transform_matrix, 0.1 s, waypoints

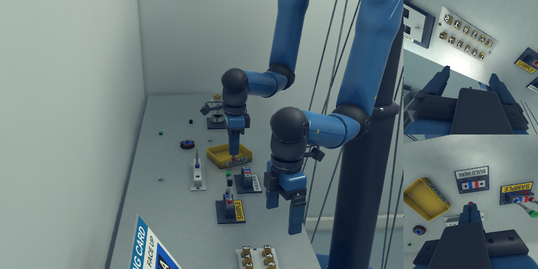R 402 21 118, 0 0 -100, 26 97 0, 7. L 451 420 149, 0 0 -100, 0 -100 0, 94. Base. Camera 886 1144 735, -29 -86 -42, -94 33 -2
right matrix: -0.966 0.258 0.004 0.402 0.258 0.966 -0.001 0.021 -0.004 0.000 -1.000 0.118; gripper: 0.007
left matrix: 1.000 0.000 -0.001 0.451 0.000 -1.000 0.000 0.420 -0.001 0.000 -1.000 0.149; gripper: 0.094
base: 0.000 0.000 0.000

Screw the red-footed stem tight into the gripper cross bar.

right matrix: -0.996 0.090 0.002 0.376 0.090 0.996 0.003 0.066 -0.001 0.003 -1.000 0.112; gripper: 0.000
left matrix: 1.000 0.000 0.000 0.451 0.000 -1.000 0.000 0.420 0.000 0.000 -1.000 0.148
base: 0.000 0.000 0.001
